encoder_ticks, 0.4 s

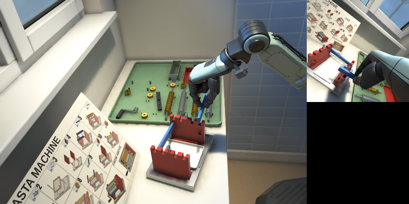R joints -67 7 125 -20 -97 25, 322 426 178, 3 2 -100, 84 55 4, 0, tips 19 45 148, 22 67 150, 9 54 76, -14 52 68. Torso joints 689. Base. Camera -211 913 720, 70 -40 -59, -56 -82 -11
1286,2125,3471,1815,943,2331,0,19,45,148,22,67,150,9,54,76,-14,52,68,689,0,0,2048

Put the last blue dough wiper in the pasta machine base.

1156,2203,3346,1720,942,2479,0,21,52,146,23,61,147,8,54,76,-14,52,68,689,0,0,2048
